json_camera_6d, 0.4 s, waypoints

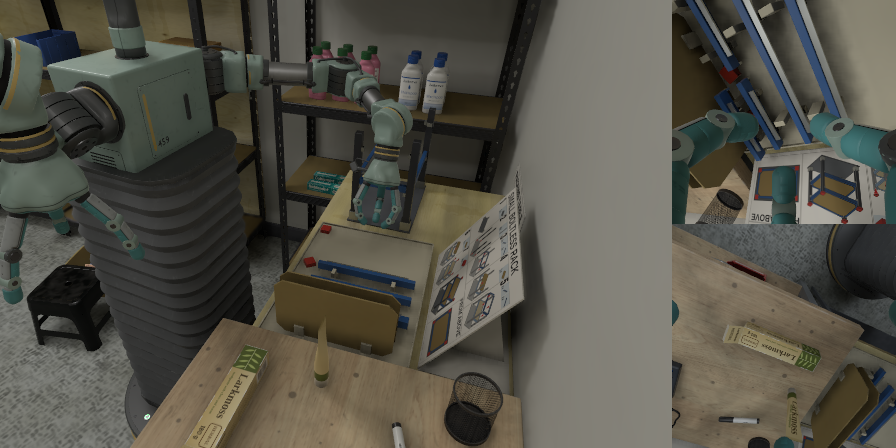R -354 40 567, -3 82 57, 39 -51 77, 142, tips 0 -82 147, 71 41 147, -71 41 147. L 97 -10 1043, -15 96 24, 19 -21 96, 41, tips 0 29 147, 24 -14 146, -24 -14 146. Base. Camera 781, 3 -82 -57
{"right": {"position": [-0.354, 0.040, 0.567], "rotation": [-0.921, -0.243, 0.305, 0.389, -0.513, 0.765], "gripper": 0.142, "thumb": [0.000, -0.082, 0.147], "index": [0.071, 0.041, 0.147], "middle": [-0.071, 0.041, 0.147]}, "left": {"position": [0.097, -0.010, 1.043], "rotation": [-0.971, -0.185, 0.151, 0.190, -0.210, 0.959], "gripper": 0.041, "thumb": [0.000, 0.029, 0.147], "index": [0.024, -0.014, 0.146], "middle": [-0.024, -0.014, 0.146]}, "base": [0.000, 0.000, 0.000]}

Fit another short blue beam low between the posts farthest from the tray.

{"right": {"position": [-0.354, 0.041, 0.566], "rotation": [-0.921, -0.242, 0.305, 0.388, -0.514, 0.765], "gripper": 0.142, "thumb": [0.000, -0.082, 0.147], "index": [0.071, 0.041, 0.147], "middle": [-0.071, 0.041, 0.147]}, "left": {"position": [0.099, 0.135, 0.955], "rotation": [-0.954, -0.185, 0.236, 0.270, -0.191, 0.944], "gripper": 0.041, "thumb": [0.000, 0.028, 0.147], "index": [0.025, -0.015, 0.147], "middle": [-0.025, -0.014, 0.146]}, "base": [0.000, 0.000, 0.000]}
